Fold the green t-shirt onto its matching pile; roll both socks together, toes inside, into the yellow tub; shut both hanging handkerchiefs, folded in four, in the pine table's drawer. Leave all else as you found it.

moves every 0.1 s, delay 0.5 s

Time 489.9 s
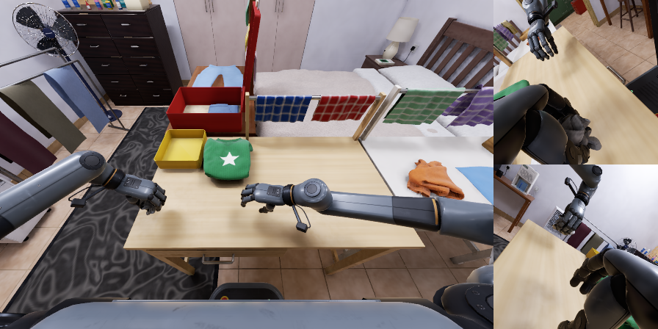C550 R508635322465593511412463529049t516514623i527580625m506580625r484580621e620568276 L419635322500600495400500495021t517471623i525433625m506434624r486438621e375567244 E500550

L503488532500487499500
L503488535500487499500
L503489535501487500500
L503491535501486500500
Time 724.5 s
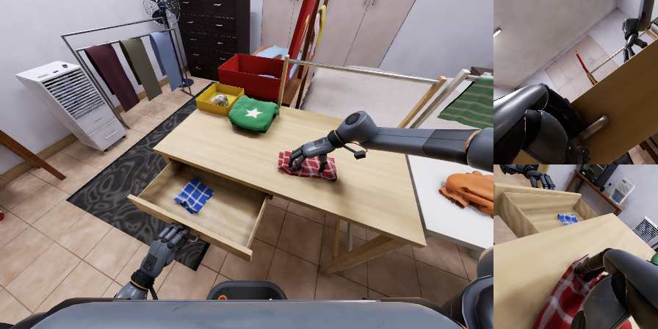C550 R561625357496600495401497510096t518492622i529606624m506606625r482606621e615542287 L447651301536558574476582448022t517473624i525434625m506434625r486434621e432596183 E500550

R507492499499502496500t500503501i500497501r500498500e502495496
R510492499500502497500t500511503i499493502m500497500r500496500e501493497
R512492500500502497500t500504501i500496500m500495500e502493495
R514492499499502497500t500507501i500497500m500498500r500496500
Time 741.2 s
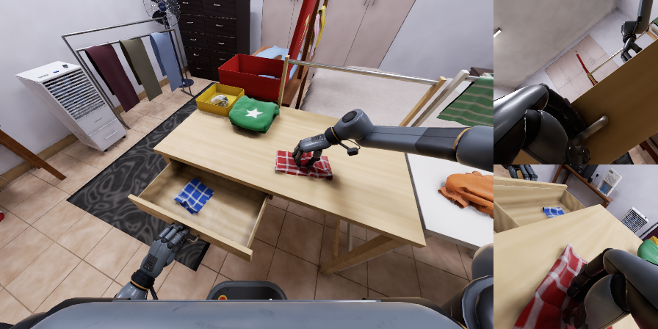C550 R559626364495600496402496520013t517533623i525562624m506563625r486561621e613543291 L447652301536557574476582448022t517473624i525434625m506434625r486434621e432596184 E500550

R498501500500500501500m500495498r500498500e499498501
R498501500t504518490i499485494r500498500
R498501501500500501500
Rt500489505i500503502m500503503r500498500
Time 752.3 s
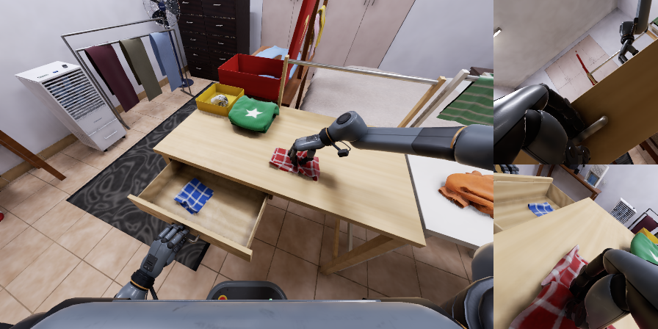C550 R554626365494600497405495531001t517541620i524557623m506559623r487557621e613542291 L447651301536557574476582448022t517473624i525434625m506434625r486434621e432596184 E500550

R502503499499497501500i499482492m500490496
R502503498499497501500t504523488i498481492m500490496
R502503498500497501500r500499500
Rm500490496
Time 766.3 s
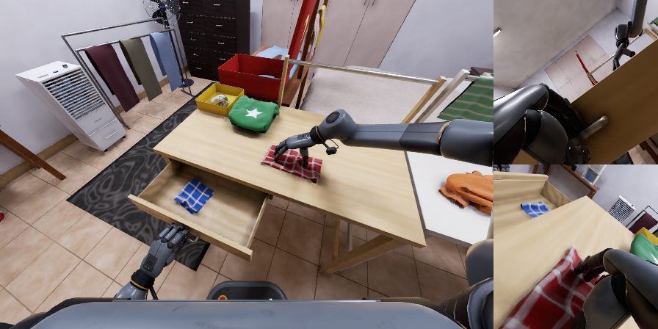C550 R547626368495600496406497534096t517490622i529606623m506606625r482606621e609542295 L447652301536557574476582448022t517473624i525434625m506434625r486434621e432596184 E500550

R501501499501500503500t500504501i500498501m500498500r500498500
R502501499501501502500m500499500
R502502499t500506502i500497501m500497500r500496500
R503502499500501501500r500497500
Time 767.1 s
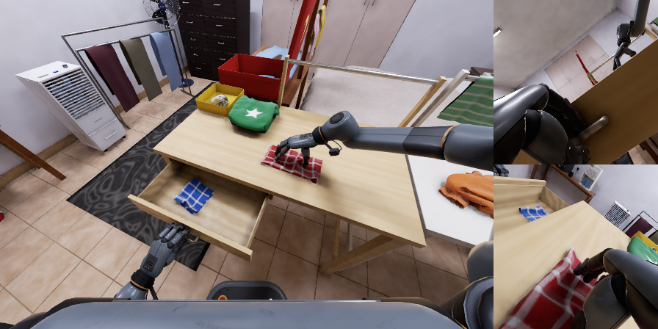C550 R547625367491600498406492534095t517492622i529603624m506604625r482604621e611543293 L447652301536557574476582448022t517473624i525434625m506434625r486434621e432596184 E500550

R504504499500501502500t500507501i500495501m500497500r500497500
R504504498500501501500t500501500i500500499m500499500r500498500
R504504498501501501500t499503500i500498500m500496500r501495500
R503505499501501502500i500497499
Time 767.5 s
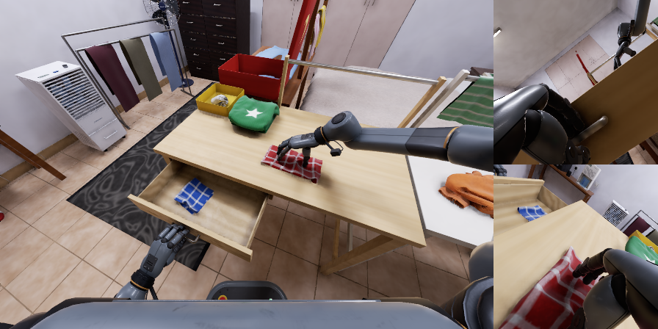C550 R549625367490600499407491535087t517496624i528599625m506601625r483599621e612543292 L447652301536557574476582448022t517473624i525434625m506434625r486434621e432596184 E500550

R503505499500501501500t500502500i500496500m500496500
R502506499499500499500i500496500m500496500
R501506500499500498500t500506500i500496500m500498499r500497500
R500506500498500497500t500499500i500499500m500499500r500499500
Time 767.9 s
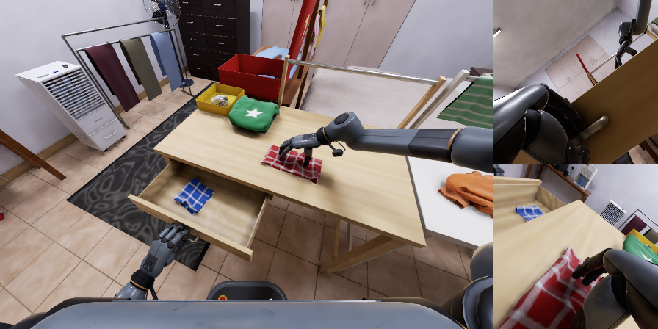C550 R550625367489599499408490537081t517500624i528597625m506598625r483596621e613543291 L447652301536557574477582448022t517473624i525434625m506434625r486434621e432596184 E500550

R500506500498500497500t500503500i500498500m500498500r500496500
R499506500499500497500t500511500i500494500m500495500r500495500
R500505499499500498500m500496500r500496500
R501505499t500505500i500499500m500499500r500501500
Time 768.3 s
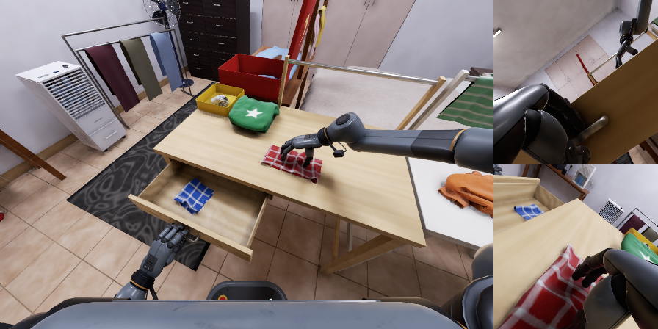C550 R551625367490599499408491538074t517503624i528593625m506593625r483592621e613543291 L447652301536557574476582448022t517473624i525434625m506434625r486434621e432596184 E500550

Rt500494500i501506500m500504500r499506500
R502505498t500490500i501508500m500506500r499507500
Rt499492499i500504500m500503500r500503500
R503505498t500490499i500504500m500505500r500504500
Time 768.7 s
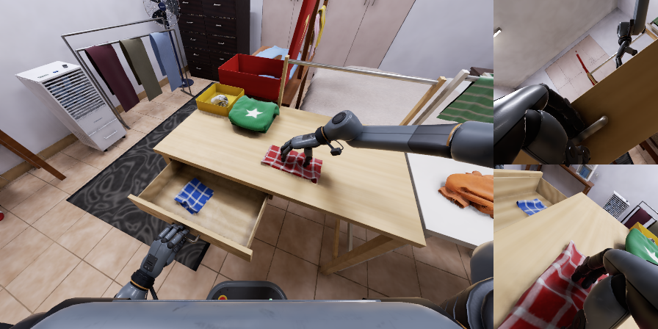C550 R551626367496600497408497539068t517504624i527589625m506590625r484588621e612541293 L447652301536557574477582448022t517473624i525434625m506434625r486434621e432596184 E500550

R503505498t500490499i500504500m500506500r500505500
R503504498t500490499m500507500
R503504498t500492499i500503500m500507500r500503500
Rt500494499m500506500r500502500
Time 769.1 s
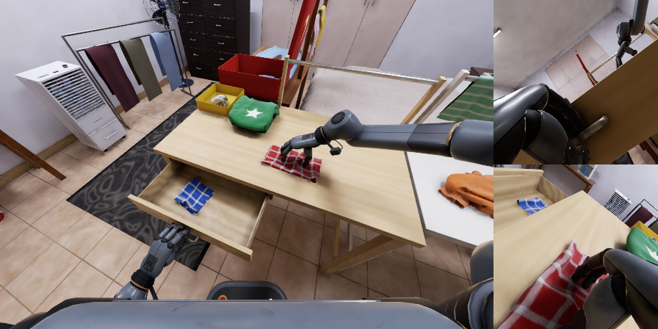C550 R551626367496600496408498539069t517505624i528591625m506592625r483592621e611540293 L447652301536557574477582448022t517473624i525434625m506434625r486434621e432596184 E500550

R502504499t500495499i500503500m500507500r500503500
R502504499
R503504498t500496499i500503500m500507500r500503500
hold
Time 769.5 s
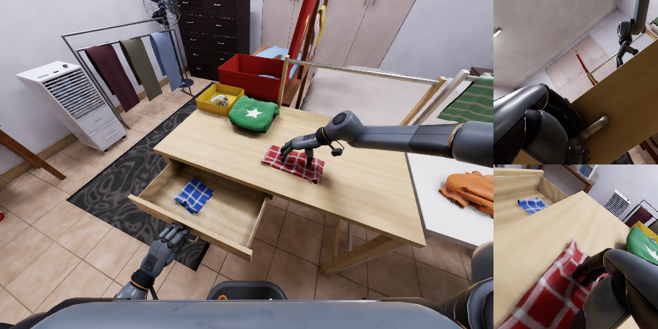C550 R552626367496600496408498539085t517495623i528596625m506596624r483597621e612541292 L447652301536557574476582448022t517473624i525434625m506434625r486434621e432596184 E500550

R503504498t500495498i500502500m500506500r500503500
hold
Ri500501500
R501504499t500497499m500503500
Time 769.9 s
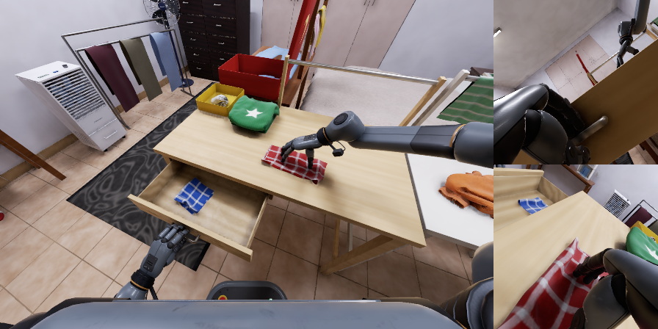C550 R552626366496600497408497539093t517491623i528600625m506602624r483600621e612541292 L447652301536557574477582448022t517473624i525434625m506434625r486434621e432596184 E500550

Rt500499499m500502500
Rt501500499
Rt501501500m500501500
Rt501504501m500500501
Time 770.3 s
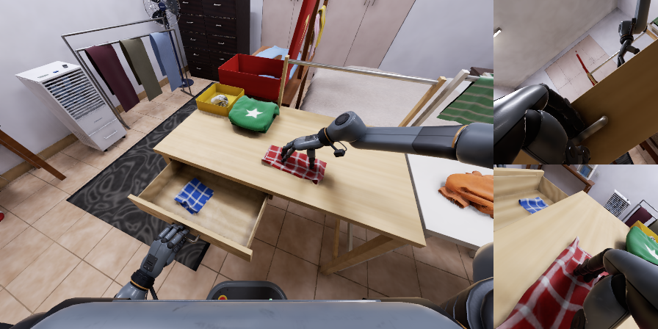C550 R553626366496600497408497539096t517489622i529602625m506605625r482603621e613541291 L447652301536557574476582448022t517473624i525434625m506434625r486434621e432596184 E500550

Rt501506502m500499500
R500503499499500498500t501507502m500498500
R499501500498499496500t501507502
R498500500497499494500t500505501m500496501
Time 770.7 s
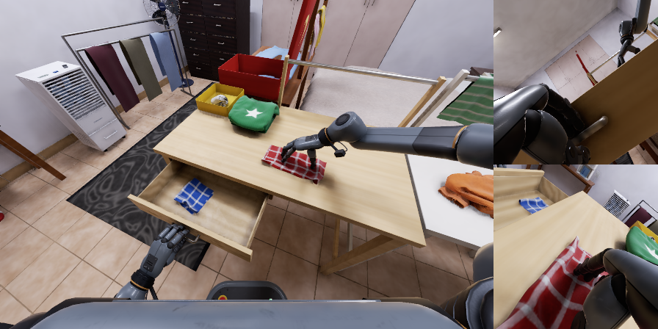C550 R554626366495600497408497539096t517487621i529603624m506607624r482603621e613541291 L447651301536557574476582448022t517473624i525434625m506434625r486434621e432596184 E500550

R498499500496500493500t499500501m500496501
R499499500497500494500i500498500m500493501r500498500
R499500500498500496500t499498500m500493501
R498501500499501497500t500501500i500496500m500495500r500497500
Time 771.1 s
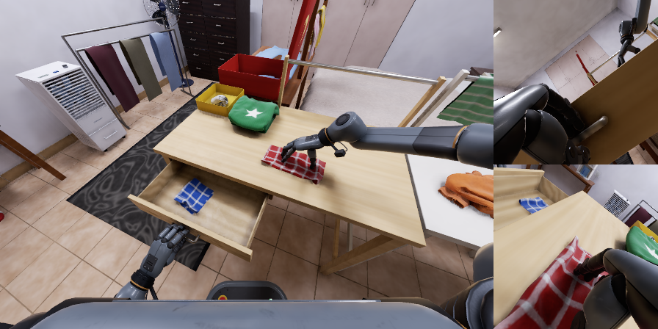C550 R554626366496600497408498539096t518491622i529603624m506607624r482603621e613540291 L447651301536557574476582448022t517473624i525434625m506434625r486434621e432596184 E500550

R498502500499501498500t500504501i500498501m500499501r501494500
R498502500499501499500t500501500i500499500m500499500r500498500
R498502500499501499500t500502500i500498500m500498500r500496500
R498502500499501499500t500512502i500493501m500496500r500496500
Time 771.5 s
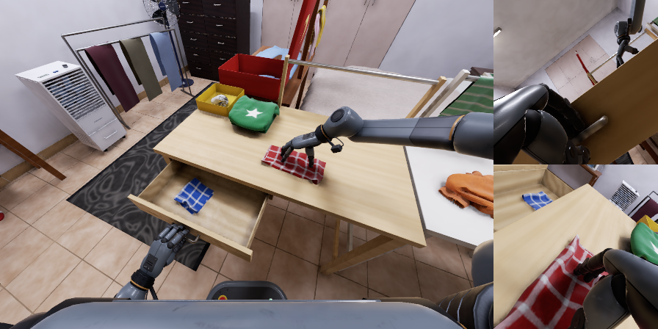C550 R553625366504600493408506538093t517494624i529602625m506604624r482603621e610537293 L447652301536557574477582448022t517473624i525434625m506434625r486434621e432596184 E500550

R498502500499501499500t500501500i500499500r500497500
R498502500499501499500t500501499i500497499m500494500r500497500
R498502500499501498500i500499499
R498502500499501498500t500501499i500497499m500494500r500496500
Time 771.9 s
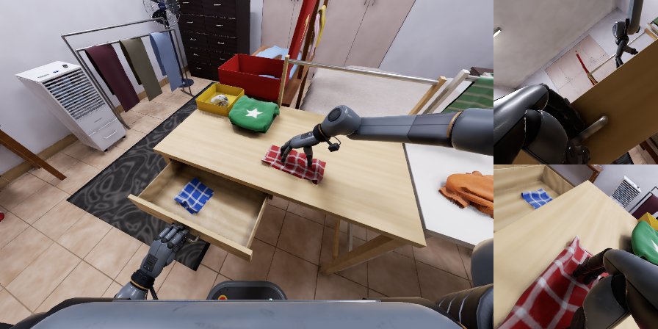C550 R552625366506600492409508540087t517496624i528599625m506600625r483598621e609536294 L447651301536557574476582448022t517473624i525434625m506434625r486434621e432596184 E500550

R497502500499501499500t500503500i500496500m500496501
R498502500500501500500t500509501i500494501m500496501r501494500
R500503499501501502500t499500500i500498500m500499501r500499500
R501504499501500504500t500502500i500498500m500499500r500498500
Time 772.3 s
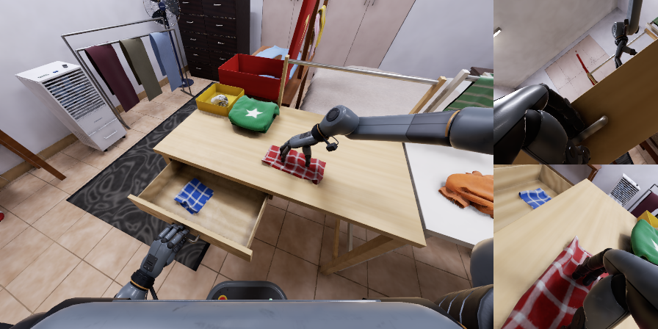C550 R551625366506599492409509541079t517501625i528595625m506597624r483595621e608536295 L447652301536557574476582448022t517473624i525434625m506434625r486434621e432596184 E500550

R501505499502500505500t500505500i500496500m500497500r500496500
R501505499502500505500t500499499i500502500m500500501r500502500
R502505498502500505500i500502500m500500501r500503500
R502505498502500505500t500496500
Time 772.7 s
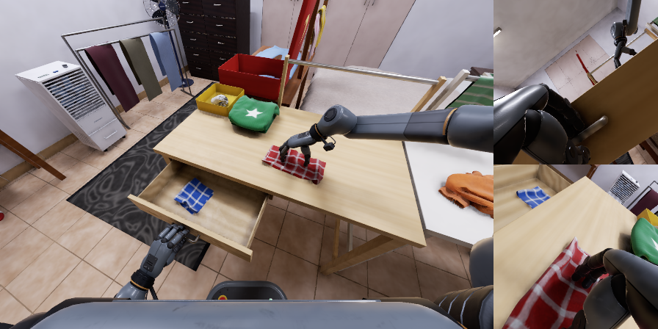C550 R550625367507599491410510543070t517503624i527590625m506591624r484590621e608535296 L447652301536558574476582448022t517473624i525434625m506434625r486434621e432596183 E500550

Rt500499500
Rt500502500r500497500
R499505500t500507500i500497500m500498500r501494500
R498505500500500501500t501516500i499492500m500496499
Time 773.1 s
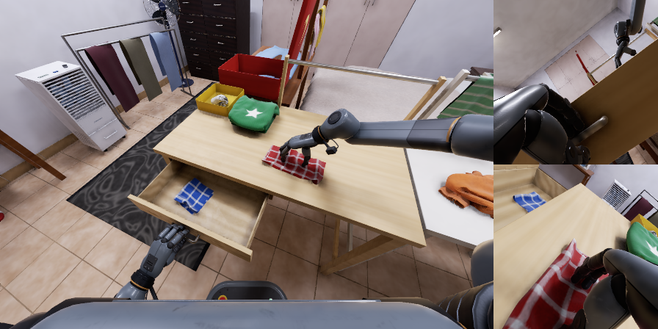C550 R550626367499600495410502543065t517507624i527587625m506590624r484587621e610538293 L447652301536557574476582448022t517473624i525434625m506434625r486434621e432596184 E500550

R498504500t502527498i499486500m500492499
R498505500t502535495i499483499m500489499r500497500
R497505501t502526495i499486498m500489499r501493500
Rt501512497m500492499r501492500
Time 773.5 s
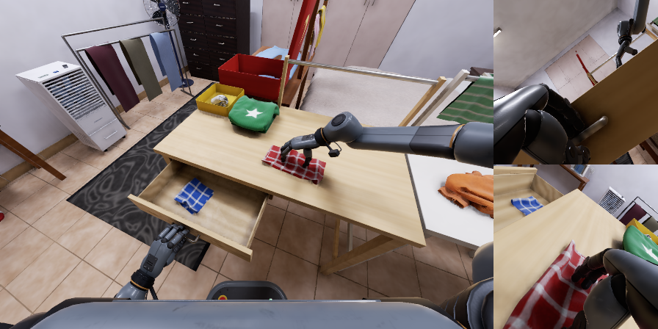C550 R550626367495600497410497543069t517504623i527589625m506590625r484589621e612540292 L447652301536557574476582448022t517473624i525434625m506434625r486434621e432596184 E500550

R499503500t500494501i500501500m500498500r500497500
R499502500t498483504i501506501m500500501r500499500
R499502501t498476504i501512502m500505502r500504500
R498503501t498482503i501507501m500501502r500499500
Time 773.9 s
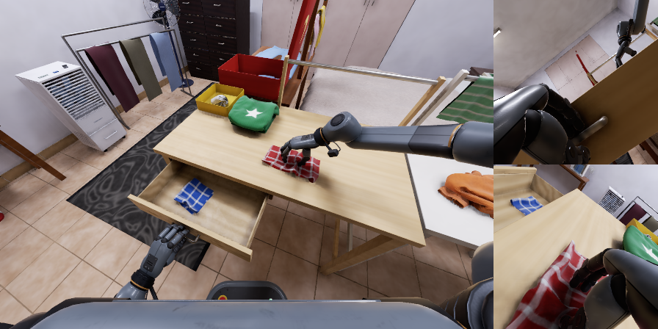C550 R550626367495600497410497543035t518527622i526575625m506582624r484584621e612540292 L447652301536557574476582448022t517473624i525434625m506434625r486434621e432596184 E500550

R499504500500500500500t499482502i500504500m500502501r500501500
R500505500i500499500m500499500r500498500
R500505500500500501500t499488501r500499500
R500505500t499497500i500499500r500497500
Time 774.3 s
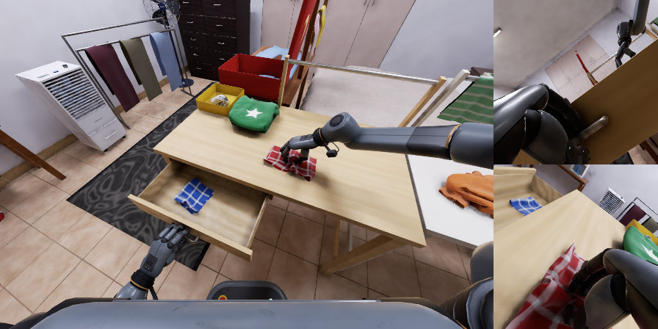C550 R549626367494600497410496543024t518533621i526571624m506576623r485578621e612541292 L447651301536557574476582448022t517473624i525434625m506434625r486434621e432596184 E500550

R500506500t500507500i500497500m500498500r500495500
R499506500t500503500i500496500m500497500r500497500
Rt500507499i500496499r500496500
R498506501t500501500i500499500m500499500r500499500
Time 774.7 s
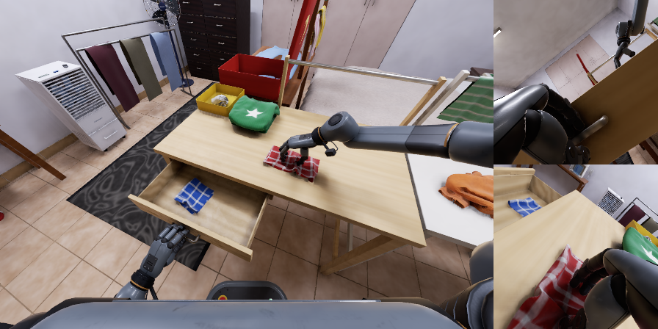C550 R548626368494600498410496543044t517517623i526578625m506578625r485578621e611541293 L447652301536557574477582448022t517473624i525434625m506434625r486434621e432596184 E500550

R497506501500499502500t500505500i500498500m500497500r500499500
R497505501t500508499i500496499m500497499r500496500
R498506500t500501500i500499500m500499500r500499500
R497506500501500501500t500499500i500497500m500496500r500497500
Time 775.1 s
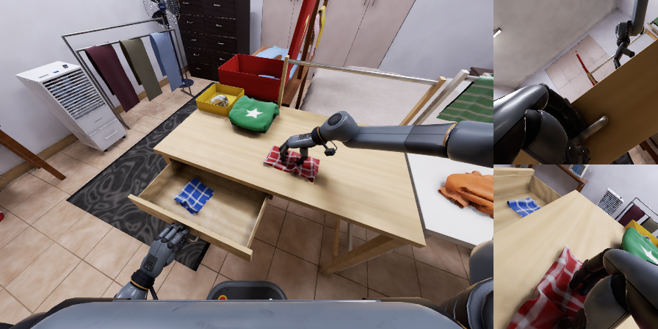C550 R547626368494600497410496544042t517516624i526575625m506576625r485574621e611541294 L447651301536557574476582448022t517473624i525434625m506434625r486434621e432596184 E500550

R497505500501500502500t500508499m500498500r500497500
R498506500t500500501i500501500m500499500r500499500
R498506501t500505500i500497500m500496500r500498500
Rt500504500r500497500
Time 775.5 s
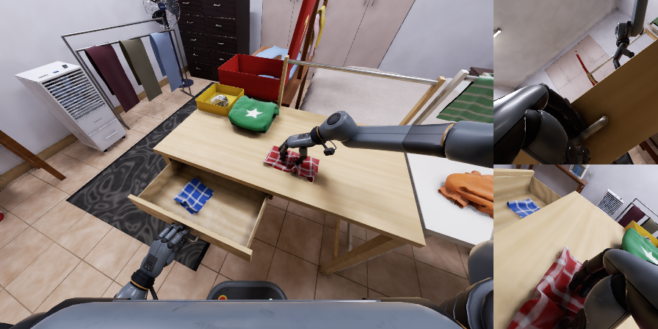C550 R547626369493600497410495543037t517518623i526572624m506573624r485572621e611541294 L447652301536557574476582448022t517473624i525434625m506434625r486434621e432596184 E500550

R498506500501500502500m500495500
R498506500t500509500i500496500m500495500r500496500
R498506500t500510500i500496500
R497506501500500502500t500510500i500496500m500496500r500496500
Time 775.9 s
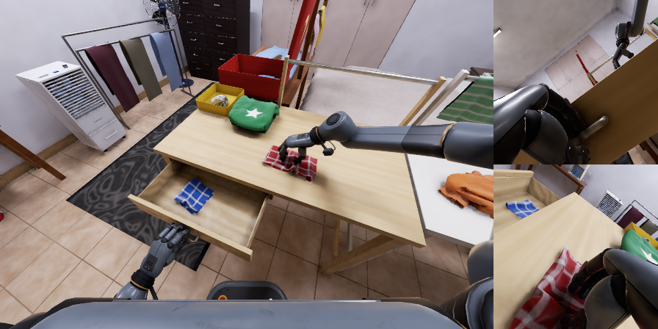C550 R546626369492600498410494543033t517520623i526570624m506570624r486568621e611542294 L447651301536557574476582448022t517473624i525434625m506434625r486434621e432596184 E500550

R497506501t500504500i500497500
R498506500501500502500t500503500i500496500m500497500r500497500
R498506500501499503500t500503500
R498506500501499503500i500496500m500497500r500497500
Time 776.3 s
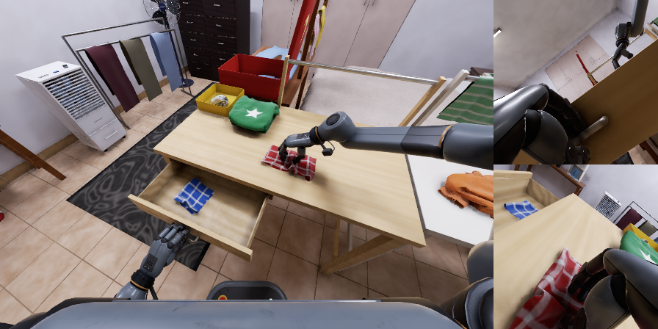C550 R545625369491600499410493543026t517522623i525566624m506565624r486565621e611542294 L447651301536557574476582448022t517473624i525434625m506434625r486434621e432596184 E500550

R497506500501500502500t500504500
R497506500501500503500i500496500m500495500r500495500
R498506500501500503500t500503500i500496500m500495500r500495500
R499506500501500503500t500503501i500495500m500495500r501494500
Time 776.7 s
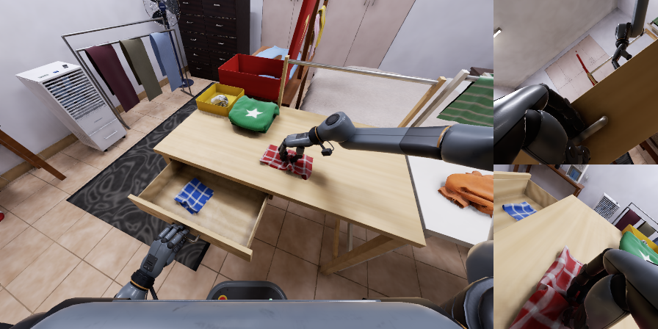C550 R544626370490599500410491543014t517530623i525561624m506561624r486561621e611543294 L447651301536557574476582448022t517473624i525434625m506434625r486434621e432596184 E500550

Ri500495500m500495500r501494500
Rt500503501i500495500m500494500r501494500
Rt500503500i499494499m500494499
Rt501511496i499492497m500495497
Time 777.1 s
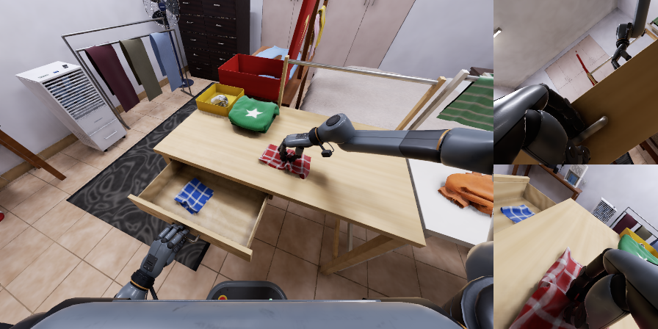C550 R543625370486599501411487543006t517534623i524557625m506557625r486558621e611545293 L447651301536557574476582448022t517473624i525434625m506434625r486434621e432596184 E500550

Rt503525490i499484494m500491495
Rt505537482i498478490m500488493
Rt505537482i498477489m500487493
hold
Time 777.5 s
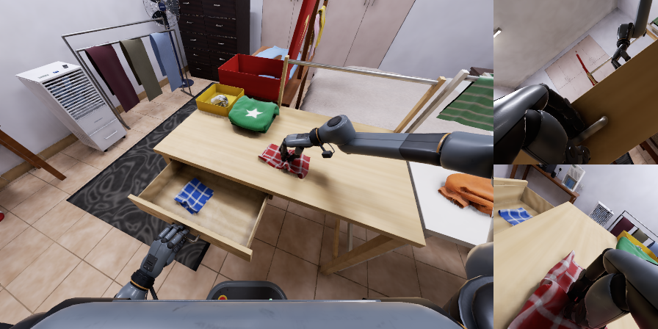C550 R543625370484599502411484543000t517536624i524553626m506553626r487550622e612546293 L447651301536557574476582448022t517473624i525434625m506434625r486434621e432596184 E500550

hold
hold
hold
R500505500499500499500
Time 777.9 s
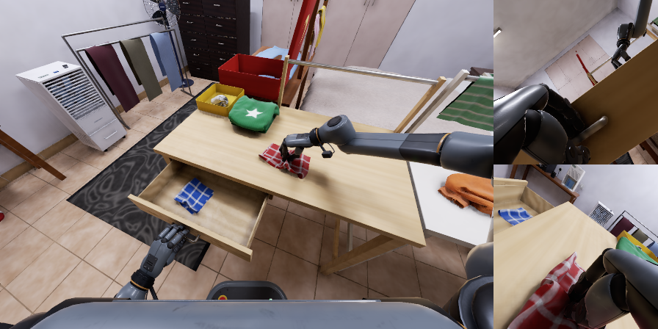C550 R543625370483599503411484543000t517537624i524551625m506552626r487548621e612546292 L447651301536557574476582448022t517473624i525434625m506434625r486434621e432596184 E500550

R500502500498500498500
R500499500498500497500
R499496500499500497500
R499493500499500497500
R499492500499500497500
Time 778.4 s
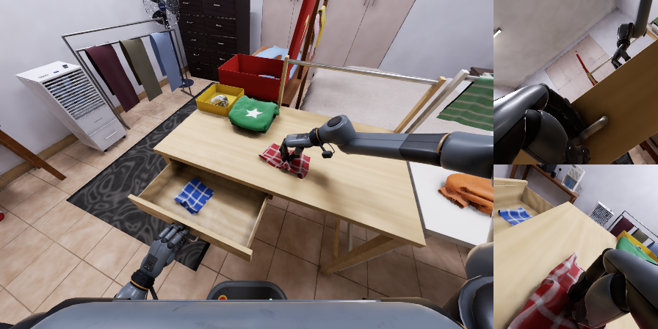C550 R543625370484599502411484543000t517537624i524552625m506552626r487548621e612546292 L447651301536557574476582448022t517473624i525434625m506434625r486434621e432596184 E500550

R499493500498500497500
R500495500498500497500
R500496501
hold
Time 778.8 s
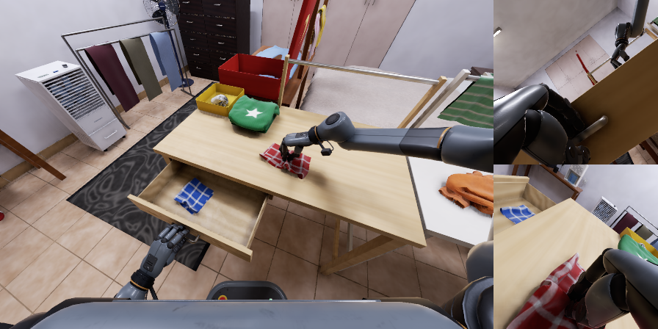C550 R543624370488599500410489543000t516538624i524552625m506552626r487548621e611544293 L447651301536558574476582447022t517473624i525434625m506434625r486434621e432596183 E500550

hold
hold
hold
R500498500499500500500
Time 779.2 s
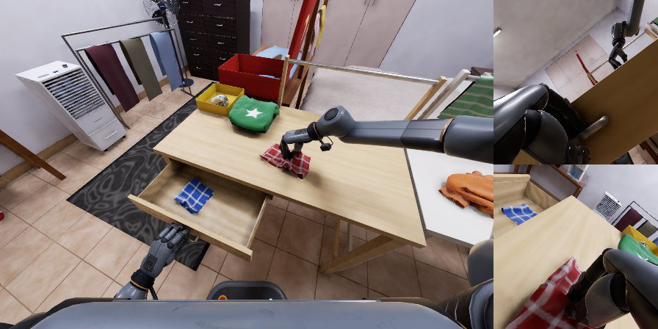C550 R543622370492600498410494543000t516538624i524552625m506552626r487548621e610540294 L447651301536558574476582447022t517473624i525434625m506434625r486434621e432596183 E500550

R500495500498500500500
R500493501497500501500
R500492501497500501500e497494502
R500490500497500501500
R500490500497500501500
R501491501
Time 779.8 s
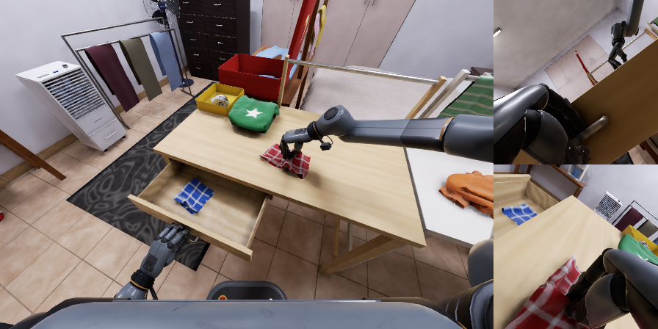C550 R543621370492600497410494543000t516537624i524551625m506552626r487548621e609539295 L447651301536558574476582448022t517473624i525434625m506434625r486434621e432596183 E500550

R500491501498500500500
R500492500497500501500
R500494500497500501500
hold
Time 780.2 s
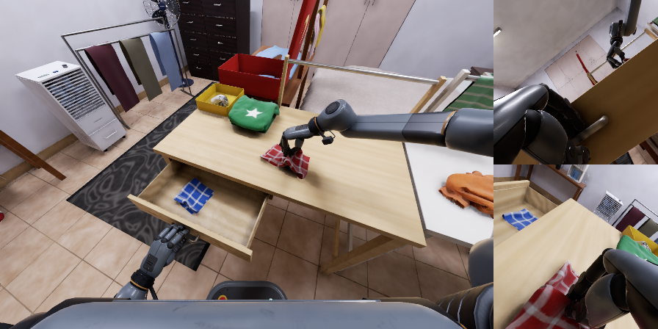C550 R542617370491599493410495543000t516537624i524551625m506552626r487548621e608537295 L447651301536558574476582447022t517473624i525434625m506434625r486434621e432596183 E500550

hold
hold
hold
hold
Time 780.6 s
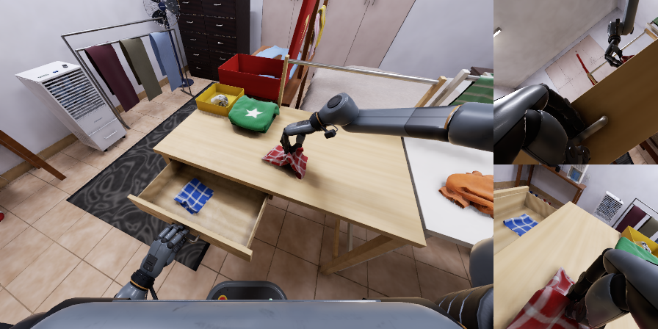C550 R543613370490599489410496544000t516537624i524551625m506552626r487548621e608536295 L447651301536557574476582448022t517473624i525434625m506434625r486434621e432596183 E500550

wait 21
R500498500498500500500
R500496501497499501500
R500494501496499501500
R500492500496499500500
R500489501496500500500
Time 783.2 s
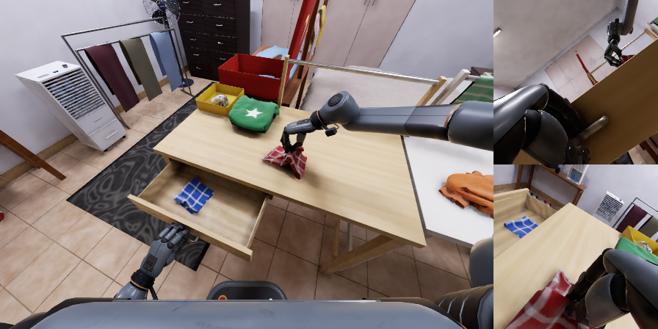C550 R543613370490599488410496544000t516537624i524551625m506552626r487548621e608535296 L447651301536558574476582448022t517473624i525434625m506434625r486434621e432596183 E500550

R500489500496500501500
R501488501496499501500
R501488501497499501500
R500489500497500501500
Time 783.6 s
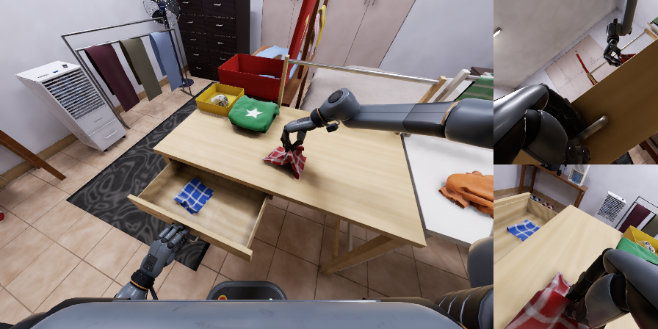C550 R543611370489598483410497543000t516537624i524551625m506552626r487548621e606535297 L447651301536558574476582447022t517473624i525434625m506434625r486434621e432596183 E500550

R500489500496500501500
R501490499496499500500
R501490498496499500500
R502490497496499500500
